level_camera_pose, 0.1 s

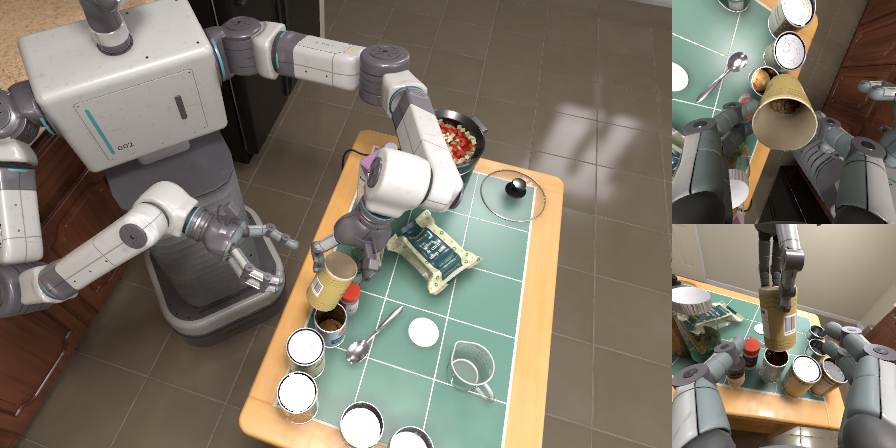R -90 751 397, 90 28 -32, -23 -31 -92, 88, tips 0 -53 145, 12 52 147, -12 52 147. L 12 748 382, -34 93 -16, -94 -35 -1, 53, tips 0 37 145, 12 -34 147, -12 -33 147. Camera 999, 1 84 54, 100 -1 0
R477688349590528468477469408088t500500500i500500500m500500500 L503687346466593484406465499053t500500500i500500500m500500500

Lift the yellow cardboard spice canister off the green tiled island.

R478688349591528468477469408088 L502686345463591482408462497039t500479496i500516497m500516497
